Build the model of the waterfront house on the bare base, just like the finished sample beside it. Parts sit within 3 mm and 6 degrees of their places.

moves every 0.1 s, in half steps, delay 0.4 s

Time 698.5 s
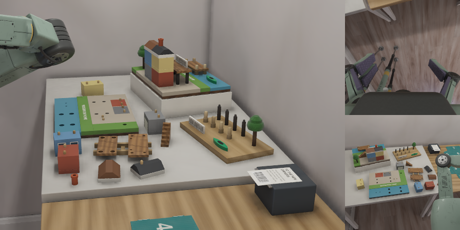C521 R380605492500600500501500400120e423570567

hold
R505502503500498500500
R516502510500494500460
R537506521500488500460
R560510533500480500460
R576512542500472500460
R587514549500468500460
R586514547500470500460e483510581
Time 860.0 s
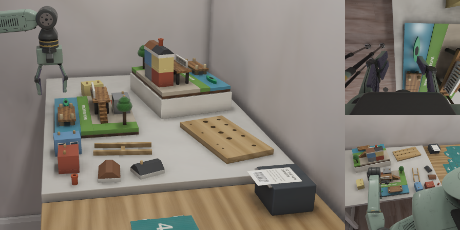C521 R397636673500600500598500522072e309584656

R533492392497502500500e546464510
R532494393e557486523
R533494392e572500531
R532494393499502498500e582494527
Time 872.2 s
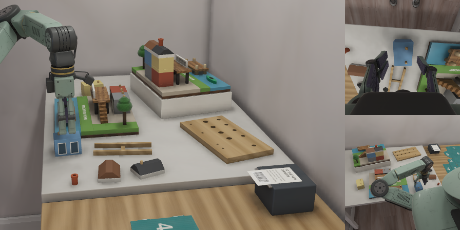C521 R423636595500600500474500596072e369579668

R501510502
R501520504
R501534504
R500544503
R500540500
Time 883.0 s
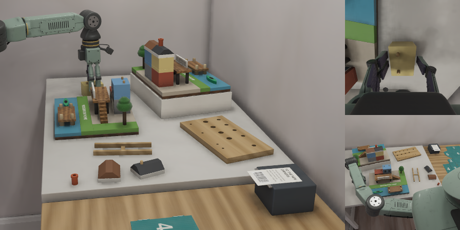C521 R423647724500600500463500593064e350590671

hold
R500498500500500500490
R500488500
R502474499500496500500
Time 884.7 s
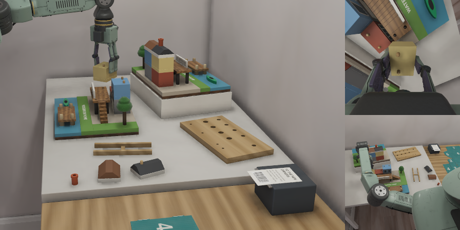C521 R441621701500600500405499530054e359572666

R517526477500474500500e508522509
R509534489500488500500
R505528496499496498500
R500516500
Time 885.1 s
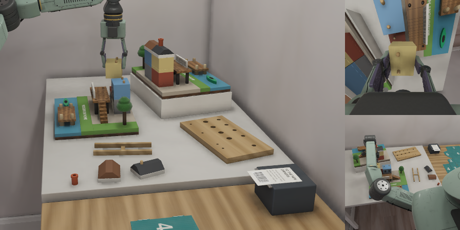C521 R449616690500600500401500487054e364571665

hold
hold
hold
hold
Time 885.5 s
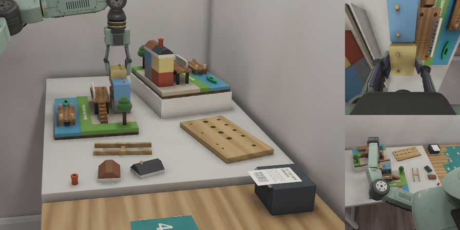C521 R451622688500600500402500479054e364574667

R500502500
R502506496
R502508496
R500510497
R502510499
R500510500
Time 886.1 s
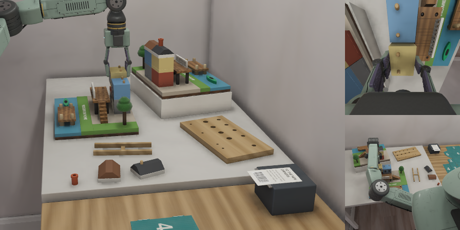C521 R451623688500600500402500479054e364575667

R500510500
R500512500
R500510500
R500508500
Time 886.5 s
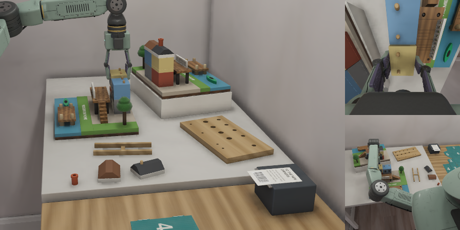C521 R452626687500600500402500479054e364576667

hold
hold
R500500500
hold
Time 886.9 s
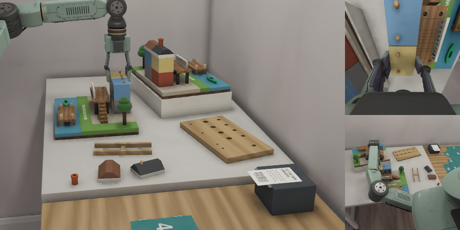C521 R451628687500600500402500479054e364576668

hold
hold
R500500500500500500512
hold
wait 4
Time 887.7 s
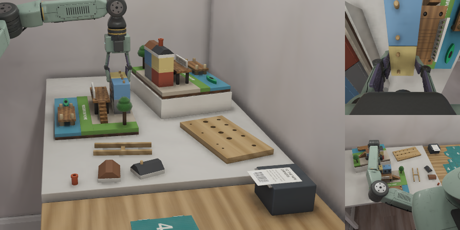C521 R451628687500600500402500479056e364576668

R500496500
R500488500
R499476498
R499464496500504500500
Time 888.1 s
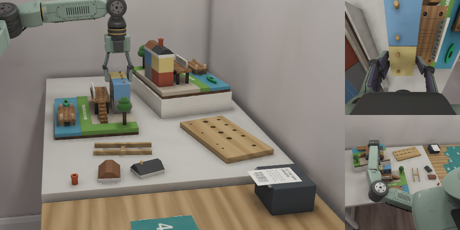C521 R451628687500600500402500479066e364576668

R501460483501512502509
R503466461501528502500
R503474436500546500500
R502482419500558500500
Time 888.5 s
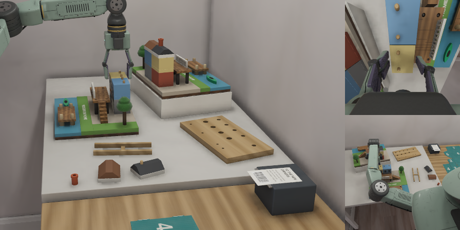C521 R451623687500600500402500480066e364574667

R502486411500564500500
R504488410498566501500
R504490410498566501500
R502490408498566501500
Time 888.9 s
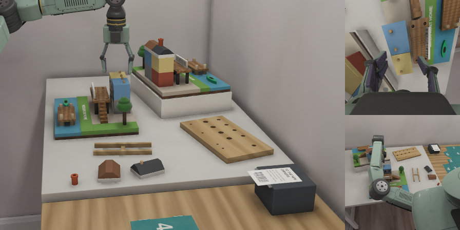C521 R452617675500600501401500510075e363571666

R503490405498568501500
R502492408498566501500
R502496408498566501500
R504500407500566500500
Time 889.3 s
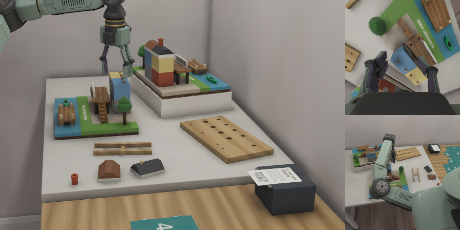C521 R453615656500600501417499556075e365571665

R504504410500566500500
R504508410498566501500
R502512408497566500500
R504516410497566500500e553524494
